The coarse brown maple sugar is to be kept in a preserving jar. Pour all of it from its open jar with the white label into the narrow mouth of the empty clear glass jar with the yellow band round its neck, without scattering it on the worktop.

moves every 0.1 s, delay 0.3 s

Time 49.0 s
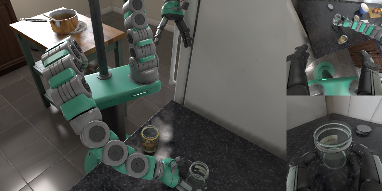C541 R547683349591541504505499400058t500461645i512535646m488539647e447614378 L528609447504577437414470458126t500575645i512426647m488426647e503554551

Rt500494500i500507500m500505500
Rt500496500m500502500
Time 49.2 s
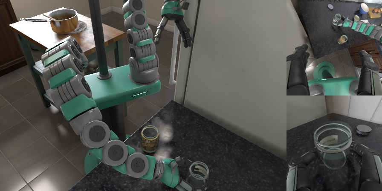C541 R547683349591541504505499400062t500460645i512536646m488540647e447614378 L528609447504577437414470458126t500575645i512426647m488426647e503554551

Rt500499500
R499500500t500498500i500503500m500501500
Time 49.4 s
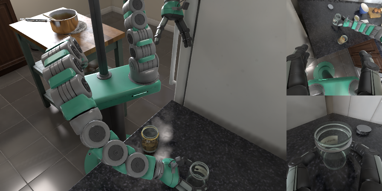C541 R547683349591541504505499400065t500458645i512538646m488542647e447614378 L528609447504577437414470458126t500575645i512426647m488426647e503554551

R495498500
R490495500t500498500i500503500m500502500
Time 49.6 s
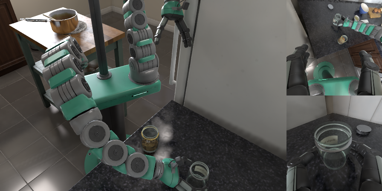C541 R547683349591541504505499400071t500455645i512542646m488545647e447614378 L528609447504577437414470458126t500575645i512426647m488426647e503554551

R481489499500500505500t500494500i500506500m500506500
R475482498500500510500t500498500i500503500m500503500
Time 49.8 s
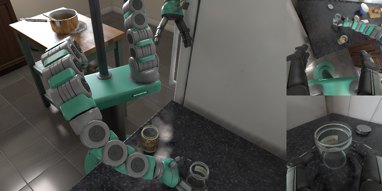C541 R547683349591541504505499400073t500454645i512544646m488545647e447614378 L528609447504577437415470458126t500575645i512426647m488426647e503554551

R473474499500500515500t500493500i500507500m500507500
R475470499500500518500t500498500i500502500m500502500
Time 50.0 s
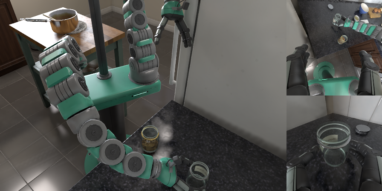C541 R545682349591541504505499400075t500453645i512545646m488545647e445613378 L528609447504577437415470458126t500575645i512426647m488426647e503554551

R478468499500500519500t500493500i500507500m500507500
R482466499500500519500t500490500i500510500m500510500
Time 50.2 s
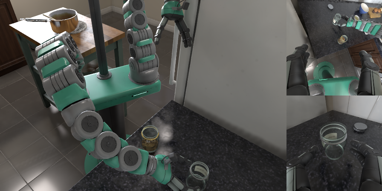C541 R538678348587549504505499400082t500450645i512549647m488549647e443606379 L528609447504577437414470458126t500575645i512426647m488426647e503554551

R485465499499500519500
R488469501500500518500
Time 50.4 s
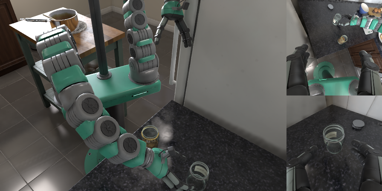C541 R534673348582558504505499400087t500447646i512551647m488551647e444595384 L528609447504577437415470458126t500575645i512426647m488426647e503554551

R493476500500500513500
R496485500500500508500
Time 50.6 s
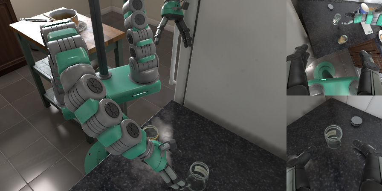C541 R529664348571571503505500400099t500441646i512558647m488557647e447587390 L528609447504577437415470458126t500575645i512426647m488426647e503554551

R498493500
R499498499501500501500
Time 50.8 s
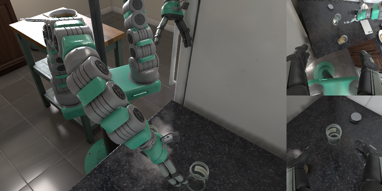C541 R526658348561579502504500400105t500438646i512561647m488561647e451581395 L528609447504577437415470458126t500575645i512426647m488426647e503554551

hold
hold
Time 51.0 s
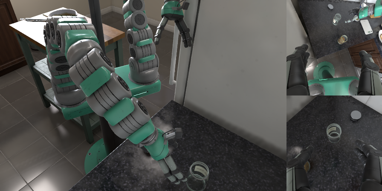C541 R526655348558582502505499400106t500438646i512561647m488561647e453579397 L528609447504577437415470458126t500575645i512426647m488426647e503554551

hold
hold
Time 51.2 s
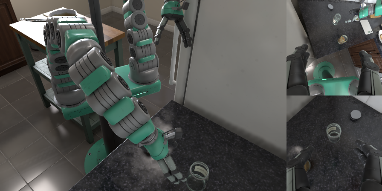C541 R526655348557582503505500400106t500438646i512561647m488561647e453579397 L528609447504577437414470458126t500575645i512426647m488426647e503554551

hold
hold
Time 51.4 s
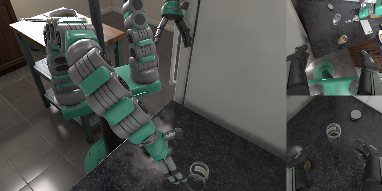C541 R526655348557582503505500400106t500438646i512561647m488561647e453579396 L528609447504577437414470458126t500575645i512426647m488426647e503554551

hold
hold
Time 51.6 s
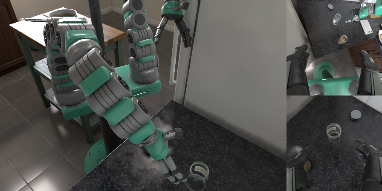C541 R526655348557582503505500400106t500438646i512561647m488561647e453579396 L528609447504577437414470458126t500575645i512426647m488426647e503554551

hold
hold
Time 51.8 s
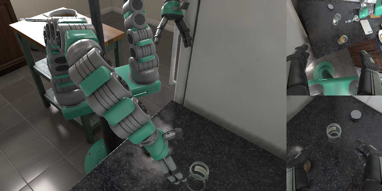C541 R526655348557582503505500400106t500438646i512561647m488561647e453579396 L528609447504577437414470458126t500575645i512426647m488426647e503554551

hold
hold
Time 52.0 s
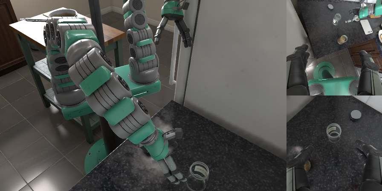C541 R526655348557582503505500400106t500438646i512561647m488561647e453579396 L528609447504577437414470458126t500575645i512426647m488426647e503554551

done
